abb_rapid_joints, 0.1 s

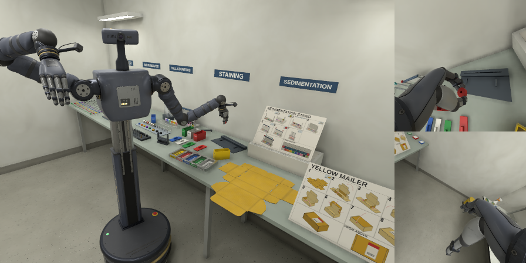R joints 9 120 21 118 109 -69 37, 428 -331 599, 0 0 -100, 100 0 0, 96, tips 15 -12 123, 21 106 124, 4 106 125, -13 107 122, -28 104 102. L joints -11 30 68 99 -10 -103 54, 124 734 239, -1 0 -100, 57 -82 0, 18, tips 15 -30 124, 24 -63 125, 6 -63 125, -10 -43 56, -22 -41 51. Torso joints 880. Base. Camera 1331 -381 777, -76 54 -36, 57 82 2
T_ROB_R: MoveAbsJ [8.8,120.0,20.7,118.1,109.2,-68.9,37.2], vmax, fine, tool0;
T_ROB_R: g_MoveTo 96.0;
T_ROB_R: Set_thumb [14.9,-12.1,123.1];
T_ROB_R: Set_index [21.1,105.7,124.2];
T_ROB_R: Set_middle [4.0,106.3,125.3];
T_ROB_R: Set_ring [-12.5,106.7,121.6];
T_ROB_R: Set_little [-28.1,104.4,102.2];
T_ROB_L: MoveAbsJ [-10.9,30.2,68.3,99.3,-10.4,-103.2,54.2], vmax, fine, tool0;
T_ROB_L: g_MoveTo 17.8;
T_ROB_L: Set_thumb [15.3,-30.3,124.0];
T_ROB_L: Set_index [24.2,-63.2,125.3];
T_ROB_L: Set_middle [6.4,-63.0,125.1];
T_ROB_L: Set_ring [-10.1,-42.9,56.0];
T_ROB_L: Set_little [-21.8,-41.5,51.3];
Set_torso [880.0];
Set_base [0.0,0.0,0.0];

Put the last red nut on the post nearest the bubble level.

T_ROB_R: MoveAbsJ [10.5,119.4,20.3,119.0,109.2,-69.8,37.5], vmax, fine, tool0;
T_ROB_R: Set_thumb [14.9,-12.0,123.1];
T_ROB_L: MoveAbsJ [-11.3,29.9,69.2,99.6,-9.9,-102.9,53.8], vmax, fine, tool0;
T_ROB_L: g_MoveTo 3.2;
T_ROB_L: Set_thumb [16.6,-40.9,120.7];
T_ROB_L: Set_index [23.0,-56.6,123.5];
T_ROB_L: Set_middle [6.3,-58.3,123.2];
T_ROB_L: Set_ring [-10.2,-43.2,55.7];
T_ROB_L: Set_little [-21.2,-41.1,51.7];
Set_base [-20.2,-0.1,0.6];
